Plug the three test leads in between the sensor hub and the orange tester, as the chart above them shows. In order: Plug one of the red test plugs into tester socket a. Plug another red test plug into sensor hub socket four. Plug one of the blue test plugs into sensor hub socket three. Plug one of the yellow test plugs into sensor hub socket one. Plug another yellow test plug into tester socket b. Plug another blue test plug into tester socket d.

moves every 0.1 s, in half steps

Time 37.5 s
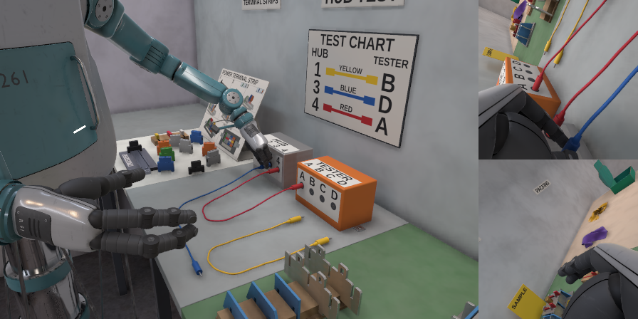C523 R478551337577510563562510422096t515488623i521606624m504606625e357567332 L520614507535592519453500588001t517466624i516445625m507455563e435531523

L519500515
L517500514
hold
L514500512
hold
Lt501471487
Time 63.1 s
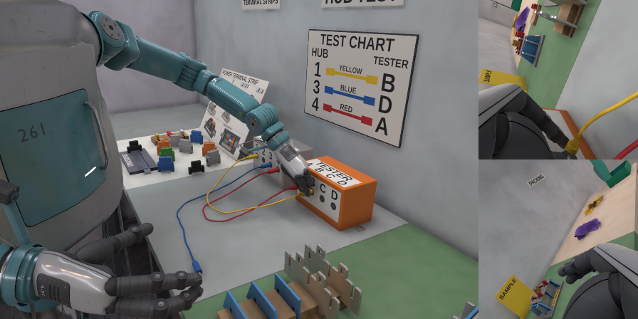C523 R478571337577510563562510422096t515488623i521606624m504606625e359588341 L543613460540590519457500590003t514468625i516444627m507455562e463543514

L480464487498504501500t500502500i500499500
L464454477500514500500t500503500i499495500m500500502
L450456467501526502500t501507500i499489500m500500504
L444468458501534502500t501511500i499484500m500501508
L443482456498538501500t500508499i499489499m500501505
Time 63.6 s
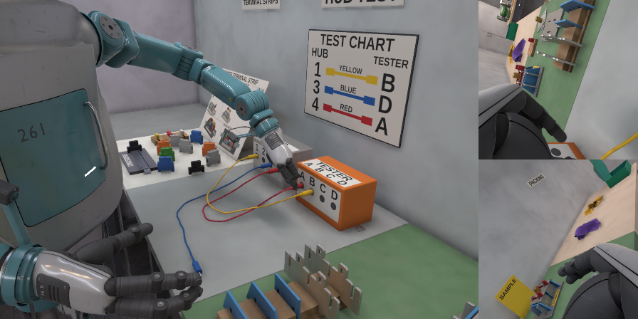C523 R478571337577510563562510422096t515488623i521606624m504606625e359588341 L531604451542590510476500597017t515476625i515432626m507456568e461536519

L445492456498538501500t500503499i500495499
L448498457501538502500m499501504
L448504457501540502500
L445506456501540502500
L445506456501540502500m500500502
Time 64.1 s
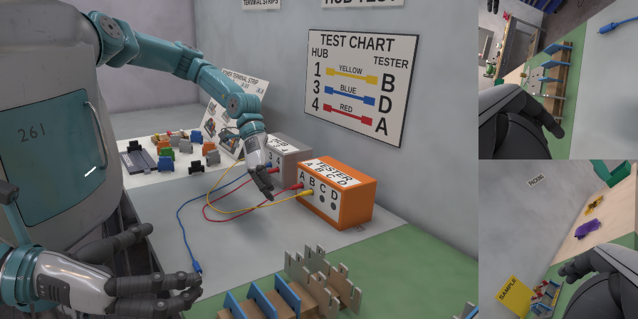C523 R478571337577510563562510422096t515488623i521606624m504606625e359588341 L517604439542590495512500599019t515477624i515429625m506457573e461536519

L448508457501538502500m500499502
L449510457499538502500
L448512457501540502500e514516483
L448512457501540502500e517518480
L449512457501538502500
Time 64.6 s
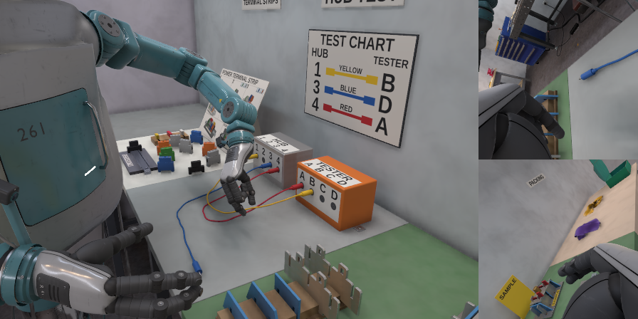C523 R478571337577510563562510422096t515488623i521606624m504606625e359587341 L502607427536591480547500588019t515477624i515429625m506456574e464540515

L449514457501538502500
L448516457501540502500
L448518457500540500500
L449518457500538500500
L449522457502538501500
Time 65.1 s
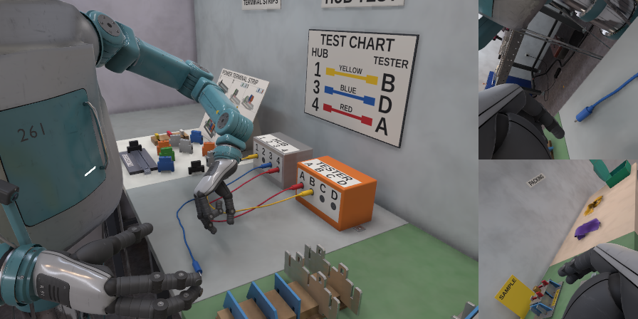C523 R478571337577510563562510422096t515488623i521606624m504606625e359587341 L488611415526591469575500566019t515477624i515429625m506456574e468548508

L449524457502538501500
L452530458501536502500
L456534463500532500500
L464532471502526499500
L477526480502518499500
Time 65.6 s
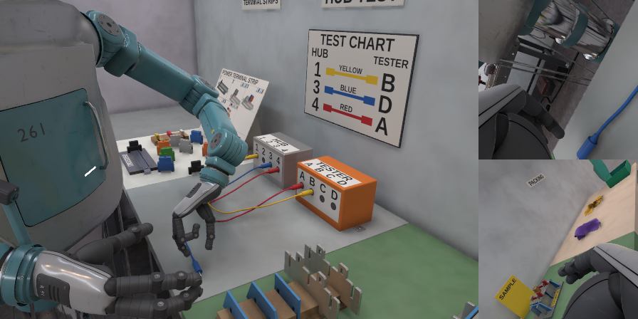C523 R478571337577510563562510422096t515488623i521606624m504606625e359587341 L476619405516592464591500541019t515477624i515429625m506456574e472557496

L488516489500510500500
hold
hold
hold
L500512500t500496501i500505500
L501526502
